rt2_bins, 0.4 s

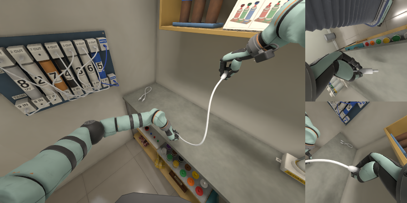R 470 -246 1326, 9 -15 -99, 86 51 0, 0, tips 10 36 102, 15 41 103, 5 37 53. L 458 -114 954, 53 -61 -59, 83 27 48, 0, tips 11 -31 104, 20 -46 106, 4 -42 104. Base. Head 4 38. Camera 94 3 1503, 77 6 -64, 7 -100 0

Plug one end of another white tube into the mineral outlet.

0 129 159 114 130 131 150 255 128 128 128 128 128 128 128 128 128 136 170 174 143 81 97 255 128 128 128 128 128 128 128 128 128 128 128 128 128 128
